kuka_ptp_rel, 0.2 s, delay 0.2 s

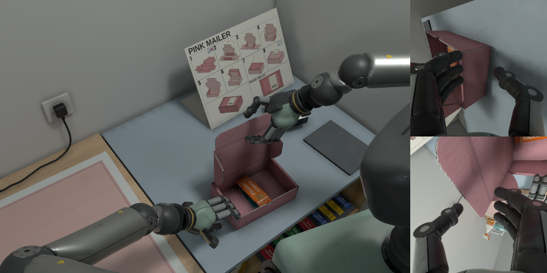R joints 105 47 -109 115 -38 -6 -27, 585 -61 270, 42 53 -74, -89 7 -45, 48, tips 0 -34 145, 23 32 147, 0 32 147, -23 32 147. L joints 69 53 -109 108 -17 5 53, 464 62 54, 14 -75 -64, -9 64 -76, 48, tips 0 33 145, 23 -33 147, 0 -32 146, -23 -32 147. Torso joints 778. Base. Camera -78 323 1059, 63 -24 -74, -35 -94 0

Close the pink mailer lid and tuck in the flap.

R: PTP_REL {A1 -2.56, A2 -0.45, A3 -0.83, A4 -1.66, A5 3.07, A6 0.48, A7 -5.83}
R: GRIP(49.6)
L: GRIP(32.5)
L: SET_ring({ring_x 0.0, ring_y -1.3, ring_z -0.8})
